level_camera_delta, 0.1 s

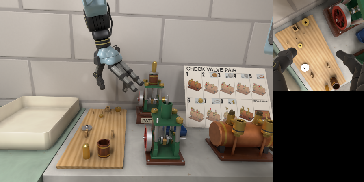R -93 198 703, 20 97 16, 87 -10 -49, 100, tips 0 -67 176, 30 122 160, 0 56 178, -30 125 157. Base. Camera 376, 1 29 96, 100 -4 0

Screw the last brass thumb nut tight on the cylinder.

R486511490495490503482t500509499i500503498m500489498r500500500 B500500500
